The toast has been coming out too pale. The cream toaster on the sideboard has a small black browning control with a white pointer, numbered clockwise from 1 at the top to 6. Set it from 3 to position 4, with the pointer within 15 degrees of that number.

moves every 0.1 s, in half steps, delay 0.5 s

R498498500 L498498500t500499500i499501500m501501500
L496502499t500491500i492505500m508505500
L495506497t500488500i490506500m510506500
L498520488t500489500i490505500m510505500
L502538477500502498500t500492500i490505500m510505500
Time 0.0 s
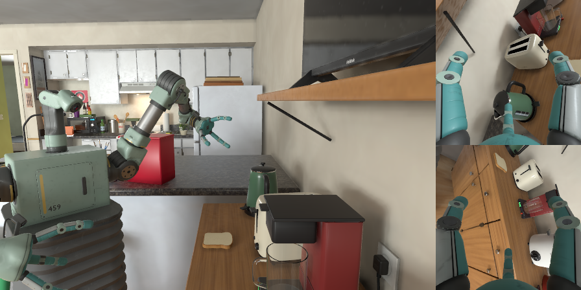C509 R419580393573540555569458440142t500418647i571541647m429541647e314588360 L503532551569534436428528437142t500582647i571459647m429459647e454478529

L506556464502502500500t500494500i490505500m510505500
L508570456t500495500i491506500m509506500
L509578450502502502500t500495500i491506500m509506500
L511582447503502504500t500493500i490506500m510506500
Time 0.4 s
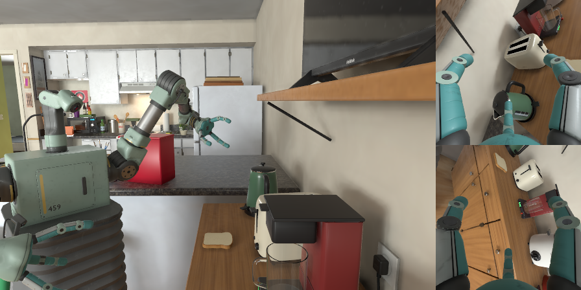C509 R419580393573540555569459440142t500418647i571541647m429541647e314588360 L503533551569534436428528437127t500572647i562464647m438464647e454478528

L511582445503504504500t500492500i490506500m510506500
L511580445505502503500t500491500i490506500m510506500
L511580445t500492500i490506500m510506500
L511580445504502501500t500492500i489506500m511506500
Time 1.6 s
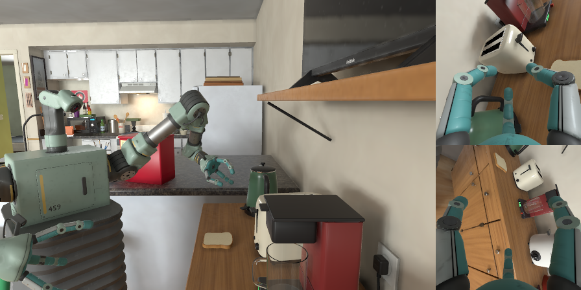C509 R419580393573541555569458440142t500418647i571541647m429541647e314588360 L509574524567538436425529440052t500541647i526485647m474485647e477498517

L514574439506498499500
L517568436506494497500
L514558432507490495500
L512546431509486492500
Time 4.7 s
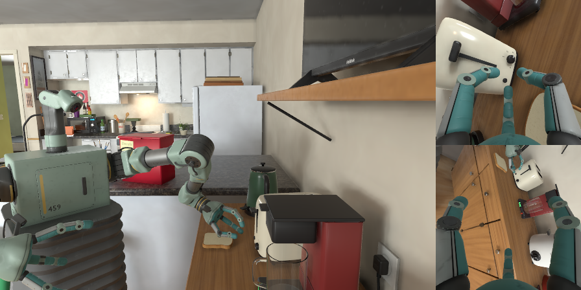C509 R419580393573540555569458440142t500418647i571541647m429541647e313588360 L518611487577539451437542435036t500526647i522487646m478487646e480537468

L522512486e477528472
L515506491t500496500i497502500m503502500e482520479
L508502497t500495500i496502500m504502500e485518482
Lt500495500i496502500m504502500e487516486
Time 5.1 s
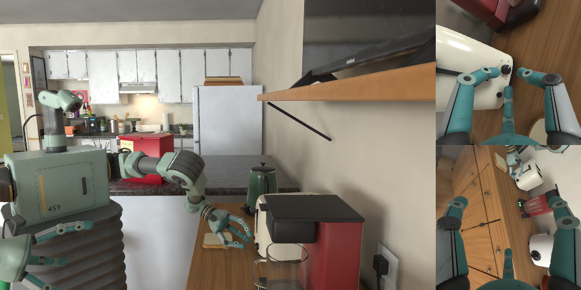C509 R419580393573540555569459440142t500418647i571541647m429541647e313588360 L523616479577539450437542435036t500526647i522487646m478487646e474545458

L503498504t500495500i496502500m504502500e490516490
Lt500495500i496503500m504503500e490514490
Lt500495500i496503500m500501500
L502498502t500495500i500501500m499499500
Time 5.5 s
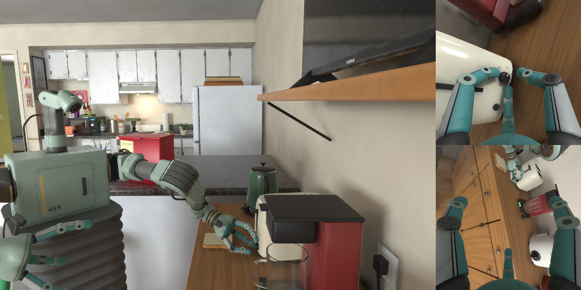C509 R419580393573540555569458440142t500418647i571541647m429541647e313588360 L527618476578539450437542435034t500525647i522487646m478487646e469551453

Lt500495500i500499500m499499500
L502498502t500495500
Lt500495500
Lt500495500
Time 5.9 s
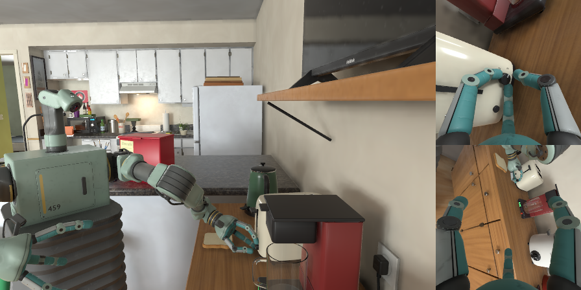C509 R419580393573540555569458440142t500418647i571541647m429541647e313588360 L528619476578539450437542435023t500518647i517490647m482490647e467554451

Lt500495500
Lt500499499i497502499m502500499
Lt500495496i491506495m509504496
Lt500490493i484510491m516508492
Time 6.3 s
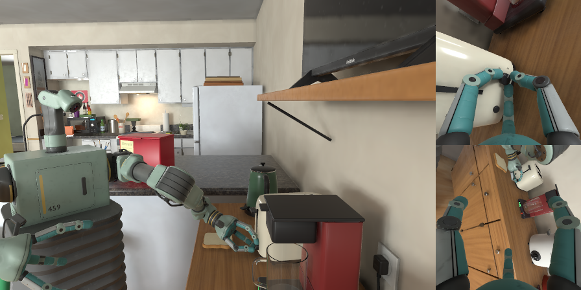C509 R418580393573540555569458440142t500418647i571541647m429541647e313588360 L528619476578539450437542435019t500511647i517490647m482490646e467555451

Lt500487492i480511488m520510489
Lt500491495
R498498502
Lt500495498i483508491m517507492
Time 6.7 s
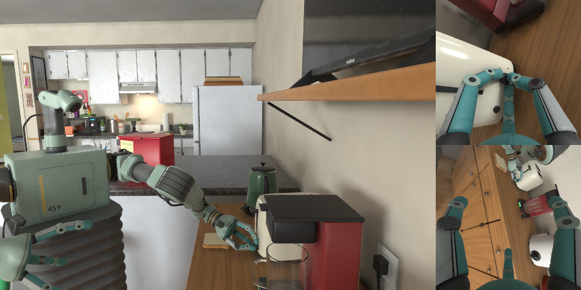C509 R419580393573540555569458440142t500418647i571541647m429541647e313588360 L529618476578539450437542435014t500506646i516491647m482491646e467554451

Lt500498499i486506493m514505494
Lt500496497i483508490m517507491
Lt500494496i481509489m519508489
L500500502502500502500t500493496i480509488m520509489
L500498502504500501500m520508489
L500498502506500501500
L500498502506500501500t500494496i479509488
L500500500506500501500
L500500500510500500500i479508488
